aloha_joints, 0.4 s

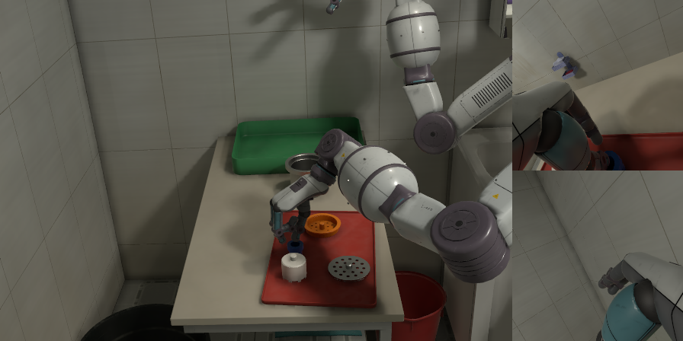R joints 52 -2 25 126 14 -90 40, 704 -336 535, 74 52 -42, 66 -70 28, 119, tips 21 -14 152, 30 130 154, 6 130 155. L joints 61 36 -68 101 17 -93 89, 727 168 67, 8 6 -100, -83 -55 -10, 3, tips 22 -41 153, 24 -75 155, 8 -54 93. Torso joints 554. Camera 479 1486 947, 21 -86 -46, -98 -20 -7
[1.069, 0.631, -1.182, 1.764, 0.295, -1.630, 1.555, 0.03, 0.022, -0.041, 0.153, 0.024, -0.075, 0.155, 0.008, -0.054, 0.093, 0.908, -0.030, 0.444, 2.207, 0.245, -1.577, 0.694, 1.00, 0.021, -0.014, 0.152, 0.030, 0.130, 0.154, 0.006, 0.130, 0.155, 0.554]

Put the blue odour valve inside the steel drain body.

[1.046, 0.622, -1.187, 1.733, 0.269, -1.594, 1.563, 0.03, 0.022, -0.041, 0.153, 0.024, -0.075, 0.155, 0.008, -0.054, 0.093, 0.907, -0.030, 0.444, 2.206, 0.245, -1.576, 0.694, 1.00, 0.021, -0.014, 0.152, 0.030, 0.130, 0.154, 0.006, 0.130, 0.155, 0.555]
